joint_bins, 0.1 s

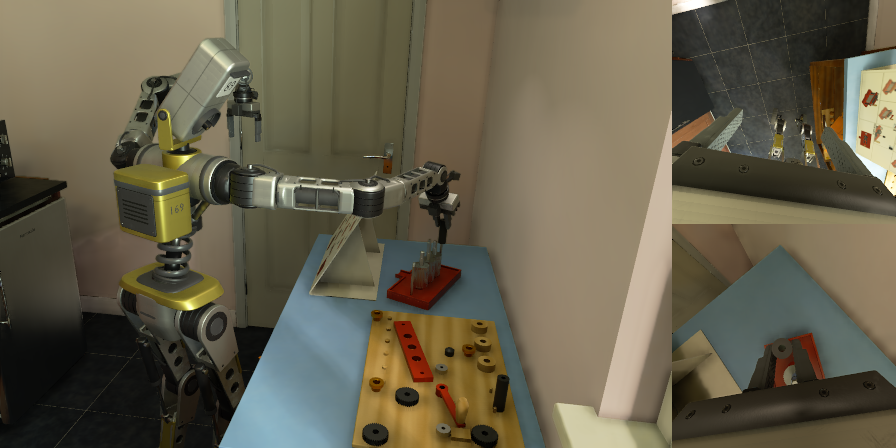R joints 84 68 -80 60 -92 63 -6, 565 -557 1040, 50 -3 -87, -5 -100 0, 23. L joints 129 28 -113 71 -57 98 -141, 498 179 1226, 0 0 -100, 0 -100 0, 110. Torso joints 465. Base. Camera -972 -1106 1626, 80 49 -35, 53 -85 3

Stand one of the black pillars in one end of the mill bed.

127 128 128 128 128 127 128 0 128 128 128 128 128 128 128 255 128 128 128 128
